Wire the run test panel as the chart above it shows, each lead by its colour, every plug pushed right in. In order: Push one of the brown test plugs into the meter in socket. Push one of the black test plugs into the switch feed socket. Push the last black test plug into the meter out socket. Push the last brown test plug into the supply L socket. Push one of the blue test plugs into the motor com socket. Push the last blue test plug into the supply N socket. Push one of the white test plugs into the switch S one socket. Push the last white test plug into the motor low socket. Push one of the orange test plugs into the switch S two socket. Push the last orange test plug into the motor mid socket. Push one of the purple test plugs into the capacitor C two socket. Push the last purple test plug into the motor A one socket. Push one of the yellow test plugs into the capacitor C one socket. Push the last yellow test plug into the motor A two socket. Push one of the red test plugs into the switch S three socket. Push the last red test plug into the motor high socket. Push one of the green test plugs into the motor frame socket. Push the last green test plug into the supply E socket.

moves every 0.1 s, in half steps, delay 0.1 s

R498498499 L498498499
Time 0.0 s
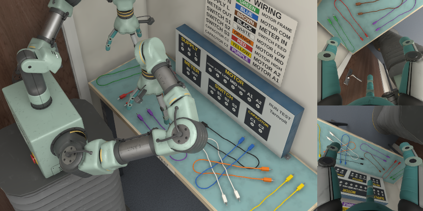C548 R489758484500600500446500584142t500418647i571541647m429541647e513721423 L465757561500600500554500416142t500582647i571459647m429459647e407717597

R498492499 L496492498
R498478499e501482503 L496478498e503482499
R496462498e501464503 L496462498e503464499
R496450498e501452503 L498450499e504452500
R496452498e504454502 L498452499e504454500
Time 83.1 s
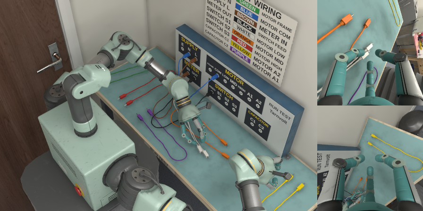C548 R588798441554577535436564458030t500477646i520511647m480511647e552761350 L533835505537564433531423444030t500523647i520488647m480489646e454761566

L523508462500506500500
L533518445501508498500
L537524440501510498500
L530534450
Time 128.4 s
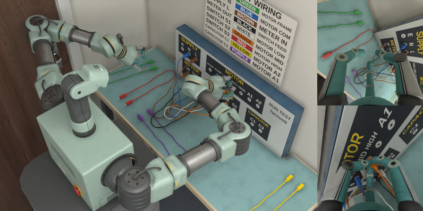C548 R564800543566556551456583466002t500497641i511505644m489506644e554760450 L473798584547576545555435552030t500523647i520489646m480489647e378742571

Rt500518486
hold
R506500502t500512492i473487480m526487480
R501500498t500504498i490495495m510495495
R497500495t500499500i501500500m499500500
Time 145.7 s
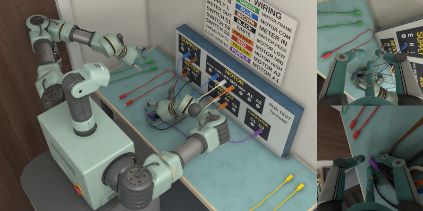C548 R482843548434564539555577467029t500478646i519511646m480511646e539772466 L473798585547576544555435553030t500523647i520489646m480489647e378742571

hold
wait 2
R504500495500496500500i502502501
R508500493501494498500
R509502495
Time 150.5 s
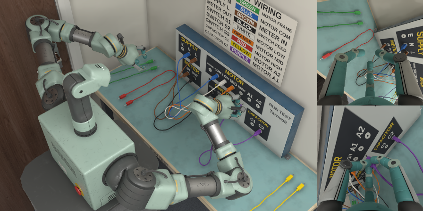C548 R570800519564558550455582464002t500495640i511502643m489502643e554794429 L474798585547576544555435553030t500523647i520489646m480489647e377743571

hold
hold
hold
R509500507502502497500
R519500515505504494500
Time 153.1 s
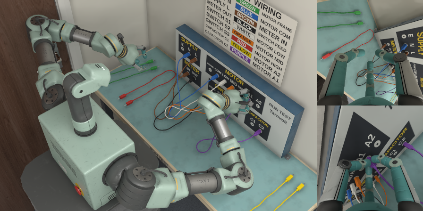C548 R576800524566555551456584467008t500493640i514504644m485505644e555792430 L474799585547576544555435553030t500523647i520489646m480489647e377743571

R495480368505500494500t500498501e519518392
R525502349507500491500t500492504i503504502m498503502e521520348
R547522344507500491500t500489505i503505502m497504502
R563538346505498491500t500489505i503505502m497504502
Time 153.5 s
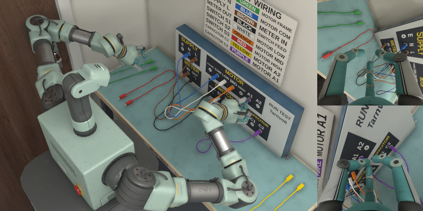C548 R576797505568551552459586470016t500488642i516506644m483507645e558795409 L473798585547576544555435553030t500523647i520489646m480489647e377743571

R571548352t500492503i503503501
R576558359499498502500i502502501m498502501
R578564366494498508500t500497501
R582574374489498514500
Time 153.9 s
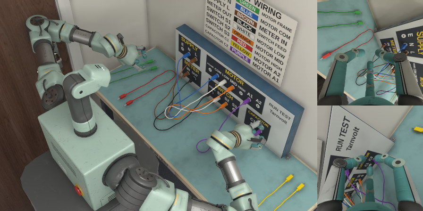C548 R587805482569549554461587470028t500478646i519510646m481510646e557792380 L474798585547576544555435553030t500523647i520489646m480489647e377743571

R584584381485498519500
R582596394484498520500
R576606407485498519500
R559604435489498514500
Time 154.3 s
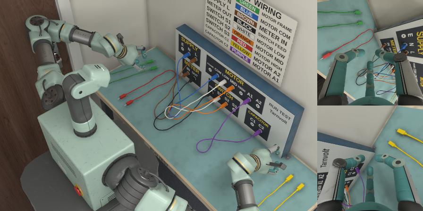C548 R600820464563559550454580463029t500477646i520511646m480511646e554785363 L474798585547576544555435553030t500523647i520489646m480489647e377743571

R544594458
R523566480
R510538490
hold
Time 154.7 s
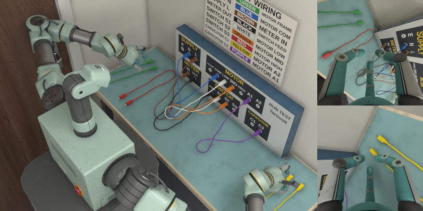C548 R607834457560564548450577460029t500477646i520511646m480511646e552786361 L474798585547576544555435553030t500523647i520489646m480489647e377743571

hold
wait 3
R500498500
R499498502
hold
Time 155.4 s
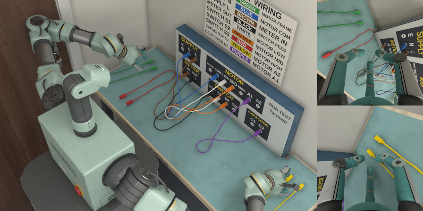C548 R607835457560564548450577460029t500477646i520511646m480511646e552787362 L474798585547576544555435553030t500523647i520489646m480489647e377743571

hold
hold
R514504511
R527510524
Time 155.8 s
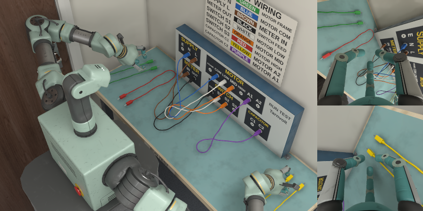C548 R608835457560564548450577460029t500477646i520511646m480511646e553787362 L474798585547576544555435553030t500523647i520489646m480489647e377743571

R540522534502498501500
R541530535
R534536527500498500500
R521538519500498500500
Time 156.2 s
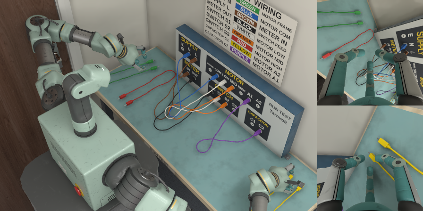C548 R614840463559564549450577460029t500477646i520511646m480511646e554790369 L474798585547576544555435553030t500523647i520489646m480489647e377743571

R511526509
R503516502t500503500i497499500m503499500
Rt500508500i494497500m506497500
R498504499t500507497i490495496m510495496
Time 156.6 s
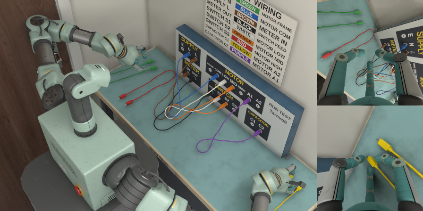C548 R616843464559564549450577459024t500480646i517509646m482509646e554792371 L474798585547576544555435553030t500523647i520489646m480489647e377743571

Rt500518491i477487486m523487486
Rt500527483i467482473m533481473
R498500499t500524485i468483473m533483473
R498498499t500517489i468486474
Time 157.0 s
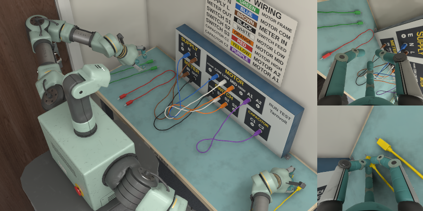C548 R616844464559564549450577459003t500494640i511502643m489502643e554792371 L474798585547576544555435553030t500523647i520489646m480489647e377743571

hold
Rm532487473
Rt500515490i468487473
Rm533487473
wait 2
R491476495
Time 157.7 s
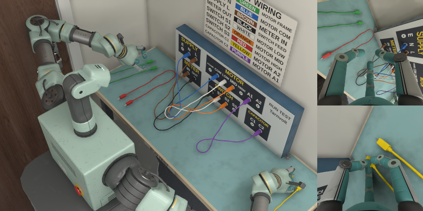C548 R616844464559564549450577459003t500494640i511502643m489502643e554792371 L474798585547576544555435553030t500523647i520489646m480489647e377743571

R480452489
R459420481
R436398475501500498500i467488472m534488472
R411388478
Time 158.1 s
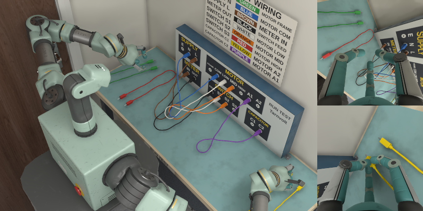C548 R611835462559564549450577459003t500494640i511502643m489502643e554788366 L474798585547576544555435553030t500523647i520489646m480489647e377743571

R393386484502500497500
R379394498502502497500
R371404515502502497500
R366418534502502497500
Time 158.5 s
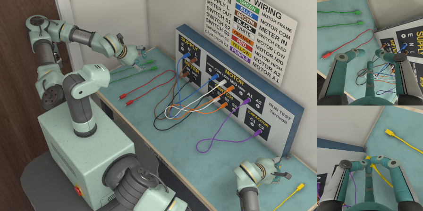C548 R593818461560562550451578461003t500495640i511502643m489502643e554782361 L474798585547576545555435553030t500523647i520489646m480489647e377743571

R365434554502502497500
R371456579502502497500
R382478601504502495500t500514491i466488471m535489471e517576659
R404506621e503586673
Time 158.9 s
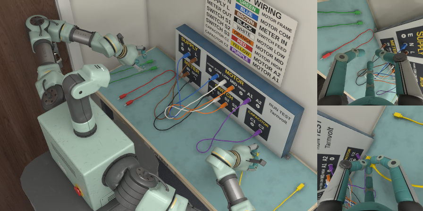C548 R573810471562561550452579463003t500495640i511502643m489502643e558789377 L474798585547576545555435553030t500523647i520489646m480489647e377743571

R430528633504502495500
R462552638
R492566636504502495500
R523574628t500513492i465488471
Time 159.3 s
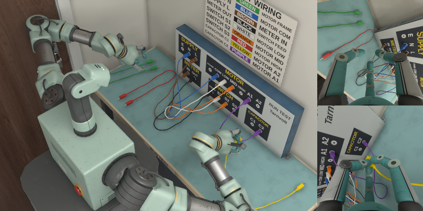C548 R566817493563559550453581464003t500495640i511503643m489503643e555801401 L474799585547576544555435553030t500523647i520489646m480489647e377742571

R546576616
R560562596
R561546571
R546526544501498498500t500512492i465488470m535489470
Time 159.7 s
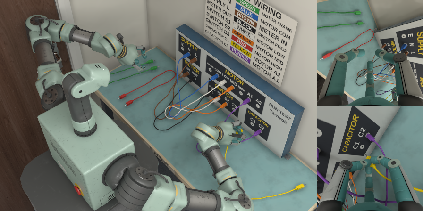C548 R573828510564558550454581465003t500495641i511503643m489503643e553803413 L474799585547576544555435553030t500523647i520489646m480489647e377742571

Rt500517488i467485473m533485473
R512502507
hold
hold
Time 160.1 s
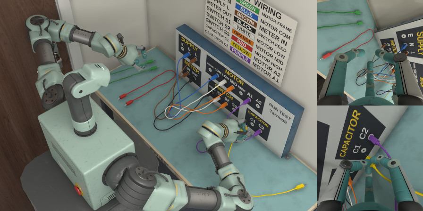C548 R577829513564558551455582465003t500495641i511502644m489502644e554802415 L473798585547576544555435553030t500523647i520489646m480489647e377742571

R500498497
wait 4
R501498496
hold
hold
hold
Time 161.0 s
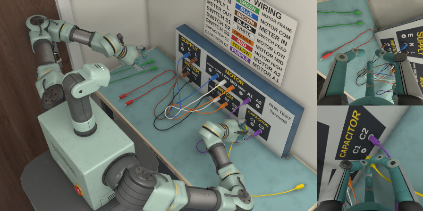C548 R577830513564557551455582465003t500495641i511502644m489502644e554802414 L474799585547576544555435553030t500523647i520489646m480489647e377742571

R506500499501500498500
R512502504502500497500
R517502508
R517500511502502497500
R515498510
